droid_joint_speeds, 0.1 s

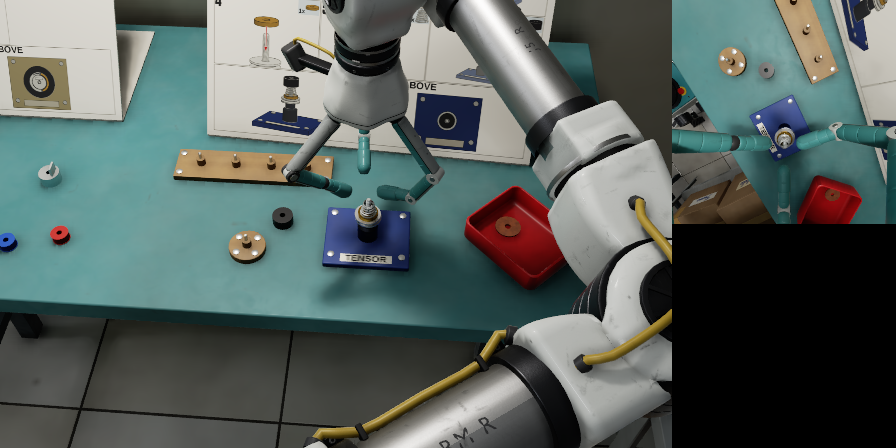R joints 104 69 -85 93 -87 101 -93, 526 -385 952, 0 0 -100, 45 -89 0, 32, tips 0 -22 167, 19 11 168, -20 11 168. Torso joints 264. Base. Camera -38 -342 1622, 62 -1 -78, -4 -100 -1

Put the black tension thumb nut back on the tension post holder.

[-0.08, -0.25, 0.06, 0.04, -0.01, -0.04, -1.33, 0.82, 0.000, 0.000, 0.000, 0.000, 0.000, 0.000, 0.000, 0.000, 0.000, 0.000, 0.000, 0.000, 0.00]
